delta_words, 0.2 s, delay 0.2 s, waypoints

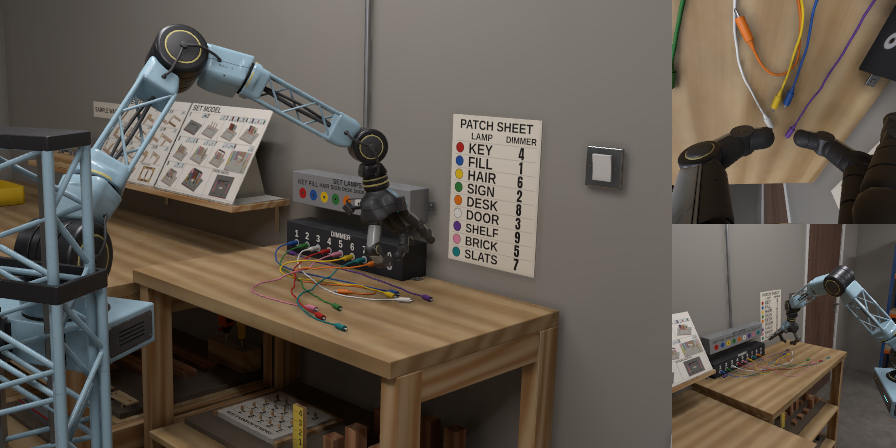R 140 484 2078, 24 97 1, 57 -16 80, 22, tips 0 -24 158, 30 125 157, 0 22 160, -30 125 156. Base. Camera 573, 0 19 98, 100 -1 0

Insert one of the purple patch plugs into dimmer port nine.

R right 64 down 15 near 16 tipnear 7 cw 25 tipleft 4 open 1t500500500i500501499m500500500r500501500 B500500501
